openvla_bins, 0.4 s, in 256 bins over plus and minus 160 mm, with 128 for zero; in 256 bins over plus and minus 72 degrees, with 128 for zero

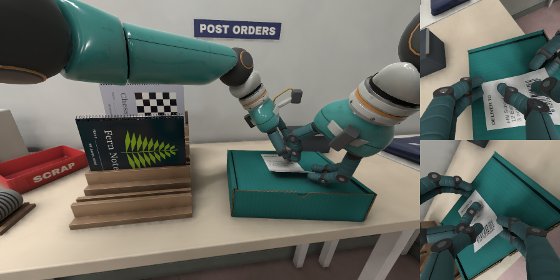R 192 47 324, -8 58 81, 69 62 -38, 24, tips 0 -20 146, 12 19 147, -12 22 146. L 192 26 400, 61 73 32, -24 55 -80, 22, tips 0 20 146, 12 -19 146, -12 -18 146. Base. Camera 1054, 0 -93 -36

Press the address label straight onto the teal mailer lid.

128 128 127 128 128 128 46 128 128 128 128 128 128 128 125 129 128 128 128 128 128 128 47 128 128 128 128 128 128 128 128 128 128 128 128
